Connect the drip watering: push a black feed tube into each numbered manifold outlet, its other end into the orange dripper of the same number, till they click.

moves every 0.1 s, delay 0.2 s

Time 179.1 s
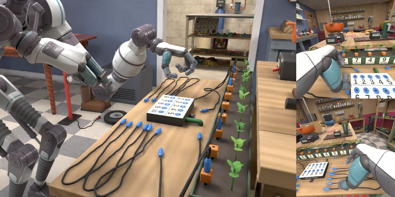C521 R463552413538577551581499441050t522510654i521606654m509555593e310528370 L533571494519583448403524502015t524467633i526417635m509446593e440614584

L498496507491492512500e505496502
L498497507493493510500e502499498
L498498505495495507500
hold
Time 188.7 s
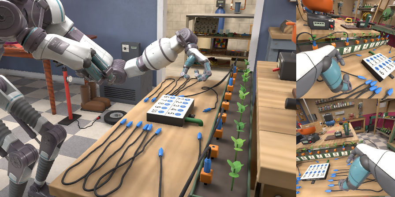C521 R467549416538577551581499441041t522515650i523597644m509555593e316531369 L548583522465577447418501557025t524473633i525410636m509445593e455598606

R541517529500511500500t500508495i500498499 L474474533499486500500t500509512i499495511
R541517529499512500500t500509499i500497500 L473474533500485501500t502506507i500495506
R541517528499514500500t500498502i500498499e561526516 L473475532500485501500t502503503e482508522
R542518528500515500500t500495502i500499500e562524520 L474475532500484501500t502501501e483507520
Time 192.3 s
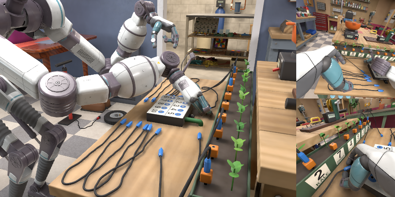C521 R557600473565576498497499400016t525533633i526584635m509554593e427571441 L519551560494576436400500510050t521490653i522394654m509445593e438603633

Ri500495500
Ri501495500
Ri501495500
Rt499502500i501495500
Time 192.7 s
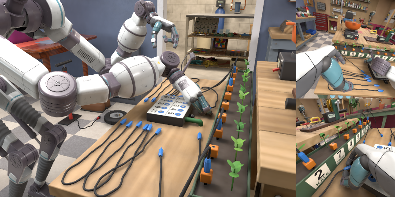C521 R557600473565576498497499400009t525537633i526578635m509554593e427571441 L519551560494576436400500510050t521490653i522394654m509445593e438603633

Rt499499500i499500500
Rt499503499i500497498m500500499
Rt500507497i501493496m500499496
Rt500510496i502491495
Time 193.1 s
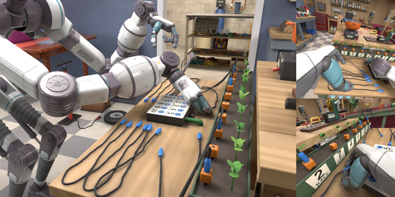C521 R557600473565576498497499400006t525537633i527574636m509554593e427571441 L519551560494576436400500510050t521490653i522394654m509445593e438603633

Ri501493497m500500496
R500499500t500509497i501493498m500500496
R500494501m500500496
R500491502500499500500t500508497i501494499m500500496
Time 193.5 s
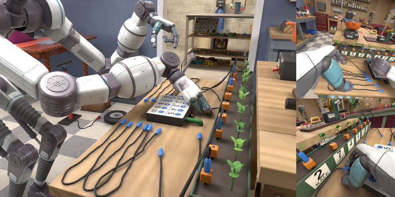C521 R557600473565576498497499400000t525541631i528569632m509554588e427571441 L520551560494576436400500510050t521490653i522394654m509445593e438603633

R499490504500496500500t500505498i500497500m500500496
R499492505500493500500t500504498i500498500m500500496
R498493507500490500500m500500497
R498495510500487500500t501505499i501496499m500501497e493498484
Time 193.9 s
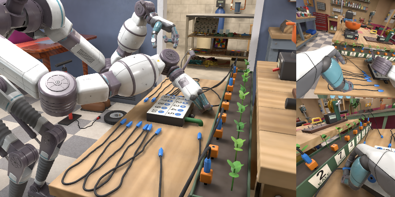C521 R557597474565576499499499400000t525542633i527569634m509554583e427570440 L520551560494576436400500510050t521490653i522394654m509445593e439603633

R497497514500484500500e491498481
R497497514500481500500t501506498i501495498m500502499e489499479
R497499514500480500500t501506497i501494497e488500479
R498499512501481499500t501508497i501493497e488499480
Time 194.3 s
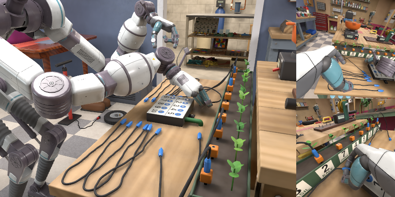C521 R556595479563577510518499402000t525542633i528569635m509555579e424569434 L520551560494576436400500510050t521490653i522394654m509445593e439603633

R498499512501481499500t501509496i501492496e488498481
R497499512500480500500i502491495e489497482
R497500513500480500500t501510495i502490494e490497483
R498500514501480500500e492496485
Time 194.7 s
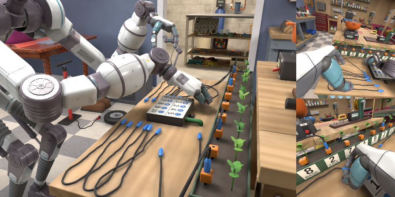C521 R555594485558576528544498410000t525543633i527569636m509556579e419568426 L520551560494576436400500510050t521490653i522394654m509445593e439603633

R498500514501481500500e493495487
R498501513501482500500e494495489
R498504512501484500500e495496492
R498506509501487500500e497497494
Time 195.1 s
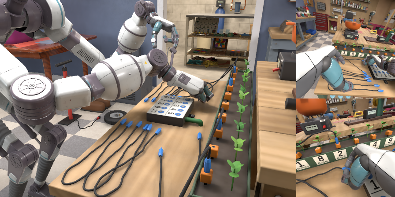C521 R554595492548577543568498427000t525543633i527569635m509556579e416567420 L520551560494576436400500510050t521490653i522394654m509445593e439603633

R499506507501491500500
R499508504500495500500
R500509502500497500500t501507497i501493497
R500509501t501504498i501496498m500500499
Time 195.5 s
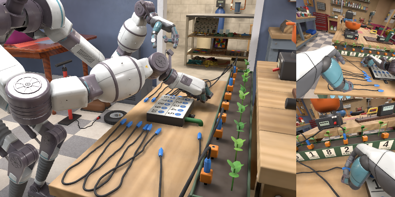C521 R552597497539577551581499441000t525543633i527569635m509556579e415565418 L520551560494576436400500510050t521490653i522394654m509445593e439603633

hold
hold
hold
Rt500503498i500497498
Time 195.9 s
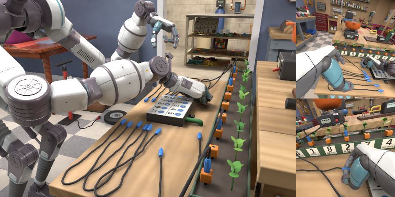C521 R552600497537577552582499443000t526543633i527569636m509556578e415566418 L520551560494576436400500510050t521490653i522394654m509445593e439603633

R500500500501500500500t500501499i500499499
Rt500499500i500501500
R500499500
Rt500499500i500501500
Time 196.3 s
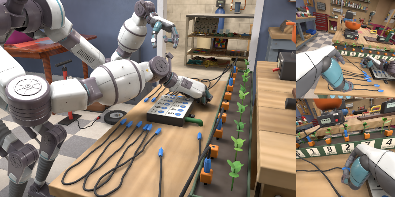C521 R552600497537577553582499443000t525542633i527569635m509556578e415567418 L520551560494576436400500510050t521490653i522394654m509445593e439603633

R500499500t500499500i500501500
R499499500t500497500i500503500
R500498500t500494500i499508500m500499504
R500495500t499491502i498511500m500499507
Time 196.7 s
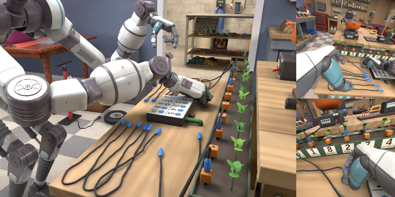C521 R552599497537576553582499443002t525541633i527571636m509556578e414567418 L520551560494576436400500510050t521490653i522394654m509445593e439603633

R500492500t499492501i498510500m500500507
R500487500t499496500m500500508
R500483500t500500499m500500507e503489497
R500480500m500499506e503487496
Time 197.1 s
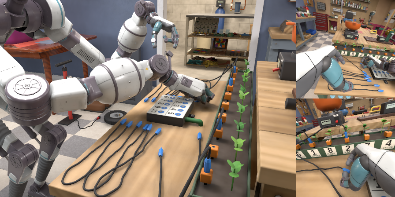C521 R552597497537576553582499443015t525533634i526582636m509555584e415566418 L520551560494576436400500510050t521490653i522394654m509445593e439603633

R500480500t500501500e503489497
R500488500
hold
hold
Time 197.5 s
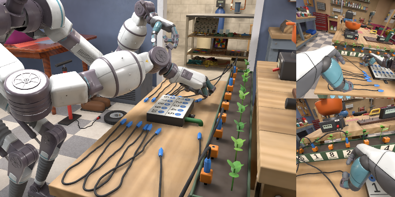C521 R552590497537576553582499443016t525532633i525584636m509554592e416562417 L520551560494576436400500510050t521490653i522394654m509445593e438603633

hold
hold
R497485498t500496500i500503500 Lt500498499i500504496
R495469495t499493500i499507499 Lt500495495i501508490
R490455490t499490503i498509502e498478485 Lt501491488i502509486
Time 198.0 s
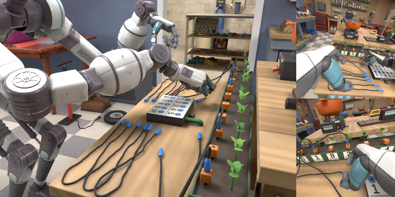C521 R552588497537576553582499443016t524533633i525584636m509554592e416561417 L520551560494576436400500510050t521490653i522394654m509445593e438603633

R485452487t497490508i497510508e495474481 Lt502489482i502509485
R483450484t496490514i497510514e492474479 Lt502492485i502508491
R480453481500500500500t498491514i498507514e489477479 L500499499t501493492i502509496
R475460475t502492511e482481475 L505496492t500492497i500503499
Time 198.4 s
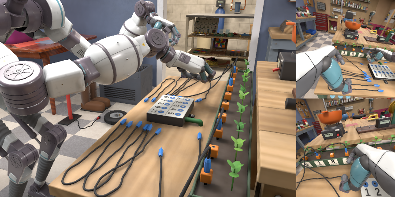C521 R548572494538576553582499443031t523522637i524594639m509554592e415553411 L520551560494576436400500510033t523480641i524406639m509445593e438603633

R470467471t502495505i500505504e476485472 L511494483t500492500i500504500
R465480465t502498502i500504502e468490468 L518503472500503500500t500503502i500501500m500500499
R462490462t499498500e461495467 L523515465500507499500t501499499i501508498m500500497
R461497461e457498468 L525522463500510499500t500500499i500502500m499500500
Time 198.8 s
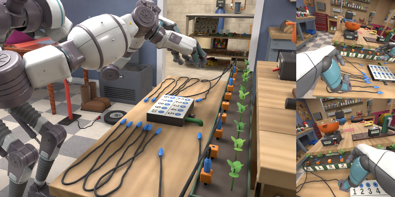C521 R537554484538576552582499442047t523511653i521603653m509554592e407545400 L522550557494576436400500510020t524470633i525413635m509445593e441601631

R460499462t499499500e455496470 L525524463500512499500t500497499m500500501
R459501462500500501500e452497471 L525525463500515500500t500495499i500503500m500500499
R460501461e450496473 L525525463499516500500t500499500i500499500m500500501
R460501461e448495475 L525525463499516499500t500499500m500500501
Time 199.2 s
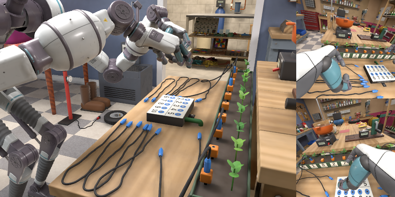C521 R521551468538576552582499442050t522510653i521606655m509554592e389544387 L531558541485577438403500524018t524470633i526417635m508445593e447601622

R460501461e447493478 L525525464500517499500
R460501461500500500500e445491480 L525524464500517499500
R460500461e444489483 L525524464499516499500
R460500461e443487486 L525525464499516499500
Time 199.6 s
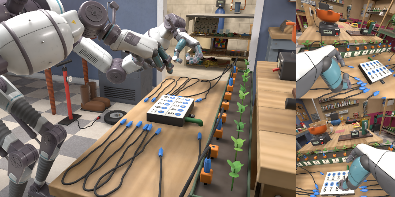C521 R503552451538576552581499442050t522510653i521606655m509554592e367542376 L541568525469577444412500548016t524467633i526417635m508445593e455597611

R460500461500500501500e444485489 L525526464500515499500
R460500461e444484492 L523530467500513499500
R460501462e441481494 L519534471500510499500
R461500462 L513532481500506499500
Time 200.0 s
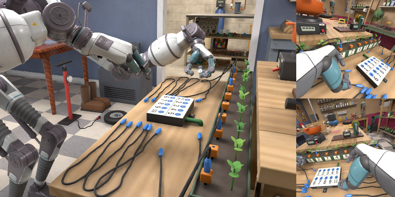C521 R486551434539577551581498441050t522510653i521606655m509554592e342536370 L551579510457576452427501568016t524467633i526416635m508445593e464589597

R462499464 L507527491
R467499469 L503516497500500499500
R475499476
R487500487
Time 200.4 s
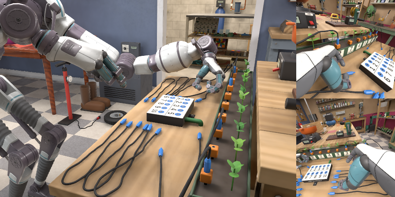C521 R469552418539577552581499441050t522510653i521606655m509554592e318528369 L557592501452576457434501575016t524467633i526416635m508445593e468585587

R496501495 L500501501
hold
hold
hold
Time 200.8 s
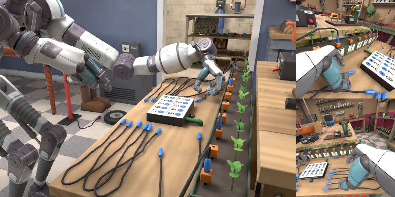C521 R462552412538576552581499442050t522510653i521606655m509554592e308524370 L557593501452577457434501575016t524467633i526416635m508445593e468586587

hold
Le502497505
Le505492516
Le507487524
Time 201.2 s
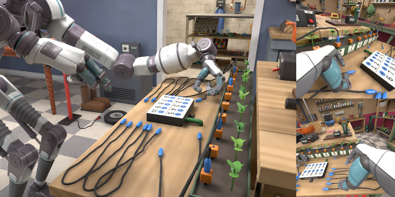C521 R462552412538577552581499442050t522510653i521606655m509554592e308524370 L557593501452577457434501575016t524467633i526416635m508445593e468586587

R500500501 Le507486525
Le507485525
Le508483524
L500500500e507482522
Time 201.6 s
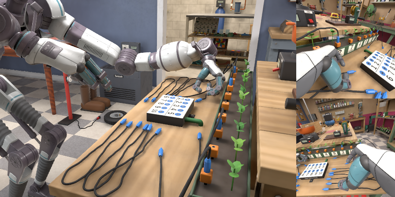C521 R462552412538577552581499442050t522510653i521606655m509554592e308524370 L557593501452577458434501576016t524467633i526416635m508445593e470581595

Le507481520
Le507481519
Le507480518
Le507479516
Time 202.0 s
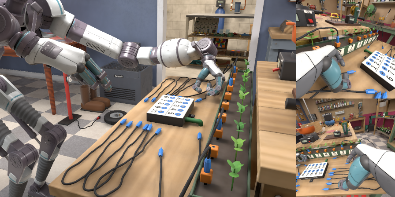C521 R462552412538577552581499442050t522510653i521606655m509554592e308524370 L557593501452577458434501576016t524467633i526416635m508445593e473573605

L500500500e507478515
Le507478513
Le505482510
hold
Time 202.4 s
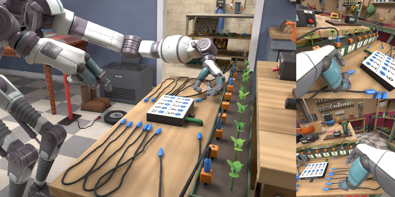C521 R462552412538577552581499442050t522510653i521606655m509554592e308524370 L557594501452577458435501576016t524467633i526416635m508445593e476564612

hold
hold
hold
L493504494500500501500
L487508488
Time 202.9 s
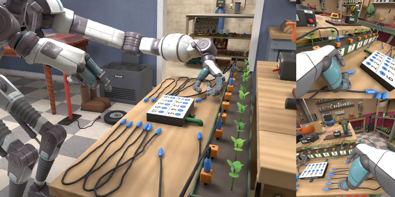C521 R462552412538577552581499442050t522510653i521606655m509554592e308524370 L557593501453577457434501575016t524467633i526416635m508445593e477560614

L489511489
L495510494
L498510498
L499509499
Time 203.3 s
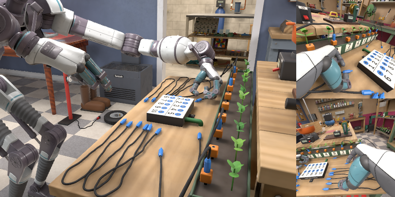C521 R462552412538577552581499442050t522510653i521606655m509554592e308524370 L553596498452577457434501575016t524467633i526416635m508445593e477562614

L500506500
hold
hold
Lt499500501
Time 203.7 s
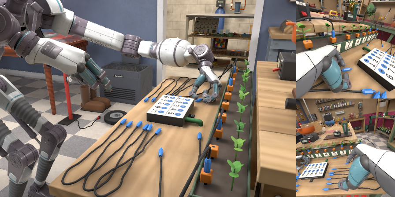C521 R462552412538577552581499442050t522510653i521606655m509554592e308524370 L553599497452577457434501575016t525467633i526416635m508445593e476563614

hold
hold
Lt498500501
hold
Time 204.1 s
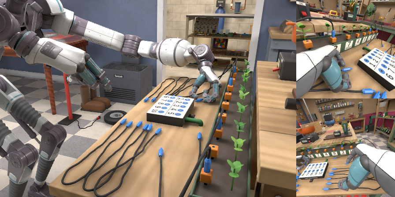C521 R462552412538577552581499442050t522510653i521606655m509554592e308524370 L553599497452577457434501575016t525467633i526416635m508445593e476563614

Lt499496500i500504500
Lt499495500
Li500504501
Li500505500
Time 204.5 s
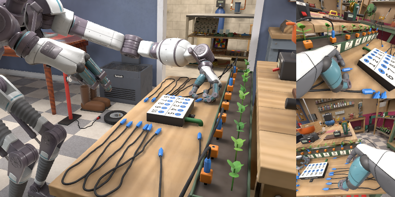C521 R462552412538577552581499442050t522510653i521606655m509554592e308524370 L553599497452577457434501575015t525467633i526417635m508445593e476563614

Li501505500
Lt499498500i501505500
Lt499498500i501505500
Lt499497500i500505500
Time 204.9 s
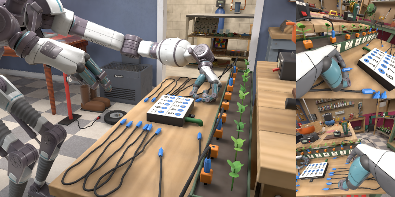C521 R462552412538577552581499442050t522510653i521606655m509554592e308524370 L553599497452577457434501575008t525463633i526423635m509445593e476563614

Lt499496500i500505500
Lt499496500i501505500
Lt499496500i500501500
Lt499497499i500503498m500500499
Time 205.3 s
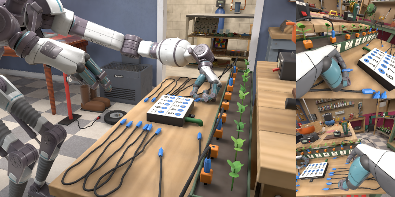C521 R462552412538577552581499442050t522510653i521606655m509554592e308524370 L553599497452577457434501575002t525460633i527429636m509445593e476563614

Lt499493497i501507496m500500496
Lt500489495i502511494
L500500500i502511494m500500496
L500498500t500489495m500500496
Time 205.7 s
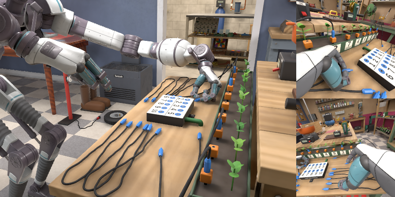C521 R462552412538577552581499442050t522510653i521606655m509554592e308524370 L553599497452577457434501575000t525458633i527431635m509445591e476563614

L500495499m500500496
L500492499t500493497i501507497m500500496
L500490500t500495498i501505498m500500496
L500489501m500500496e503492503
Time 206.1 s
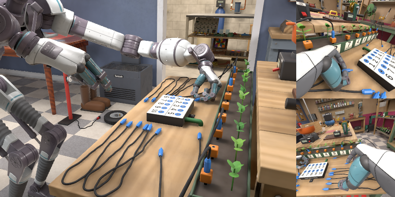C521 R462552412538577552581499442050t522510653i521606655m509554592e308524370 L553598497452576457434501575000t525458633i527432635m509445586e476563614

L501489501m500500496
L501488500
L500492500m500499498
hold
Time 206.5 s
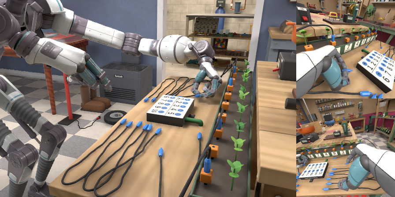C521 R462552412538577552581499442050t522510653i521606655m509554592e308524370 L553594497452577457434501575000t525458633i527431636m509445581e477560615

hold
L499494498501502496500
L498488497501503492500t500494497i501506497
L497485496502505488500t500493497i501507496
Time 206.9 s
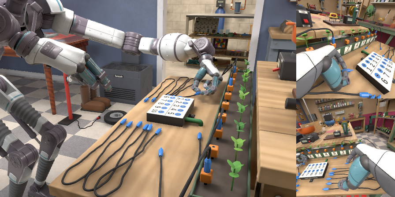C521 R462552412538577552581499442050t522510653i521606655m509554592e308524370 L553592497452577457434501575000t525458633i527431636m509444579e477560615

L496487496503506485500t500494497i501507497
L496488495503506483500
L495490496503506483500
L494491496502506484500
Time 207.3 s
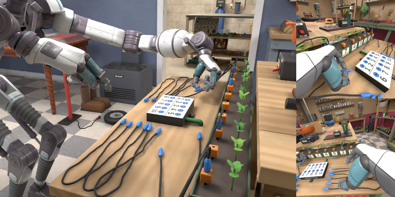C521 R462552412538577552581499442050t522510653i521606655m509554592e308524370 L552587496463585462440509580000t524458633i527432635m509444579e478557617

L494491495502507484500e499494509
L493493494503507483500
L493493495503506483500
L493493495502506484500
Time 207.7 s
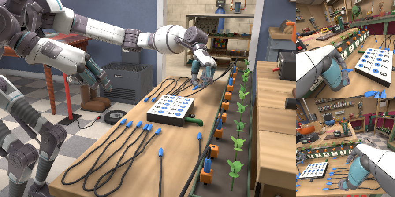C521 R462552412538577552581499442050t522510653i521606655m509554592e308524370 L551583494482593468452520585000t524458633i527432636m509444579e477555620

L493493495502506484500
L492494495503506484500
L491495495503506483500
L491495495503507483500
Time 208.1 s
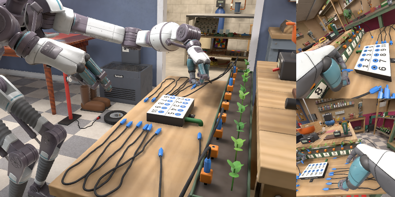C521 R462552412538577552581499442050t522510653i521606655m509554592e308524370 L549580492503596473465527590000t524458633i527432636m509444579e477554623

L491496495503507484500e498496508
L491496495502506484500
L491496495502506484500
L490498496503506483500
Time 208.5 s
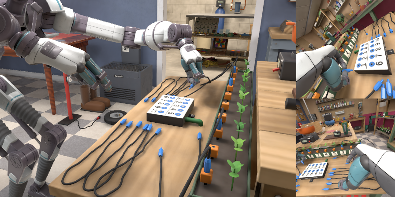C521 R462552412538577552581499442050t522510653i521606655m509554592e308524370 L546578490525594476481529594000t524458633i527432636m509444579e476553627

L490497496503506483500
L490498495503506484500
L490499495503507484500
L490500495503507483500
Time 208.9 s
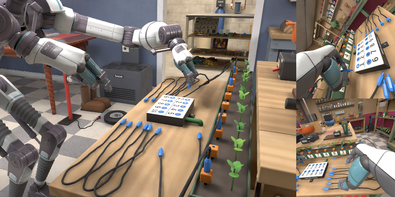C521 R462552412538577552581499442050t522510653i521606655m509554592e308524370 L543576488546586476497528596000t524458633i527432636m509444579e475553630

L489500495503506483500
L489500494502506484500
L490501494502506484500
L490502493503506483500
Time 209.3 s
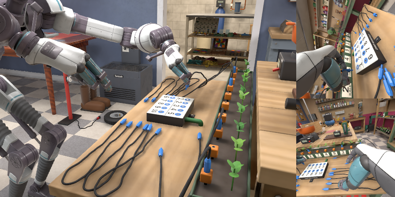C521 R462552412538577552581499442050t522510653i521606655m509554592e308524370 L539575486563573474513523597000t524458633i527432636m509444579e473555632

L492505491503506484500
L502510488502504490500e501505493
L510515487e504504488
L510510491
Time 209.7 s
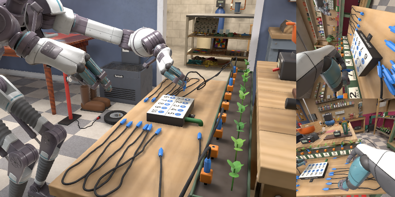C521 R462552412538577552581499442050t522510653i521606655m509554592e308524370 L536575483577557470526514595000t524458633i527432636m509444579e472558632

L503504496
L500499500
hold
hold
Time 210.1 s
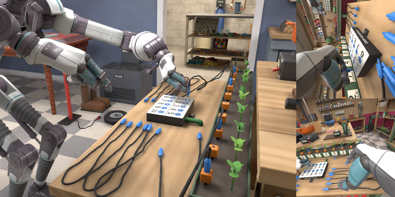C521 R462552412538577552581499442050t522510653i521606655m509554592e308524370 L539580479578555470528513595000t524458633i527432636m509444579e473559628

hold
L500503500
L500505500501501500500t501494497
L499506500
